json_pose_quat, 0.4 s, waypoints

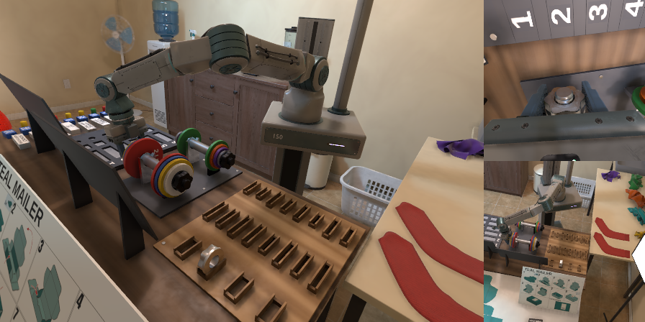R 374 -493 57, -3 19 -98, -88 45 12, 55. Base. Camera 1057 -20 471, -87 -16 -47, -22 97 7
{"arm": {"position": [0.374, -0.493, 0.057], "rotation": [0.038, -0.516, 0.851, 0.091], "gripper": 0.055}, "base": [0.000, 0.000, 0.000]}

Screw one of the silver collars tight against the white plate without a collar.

{"arm": {"position": [0.373, -0.494, 0.052], "rotation": [0.035, -0.518, 0.849, 0.100], "gripper": 0.068}}
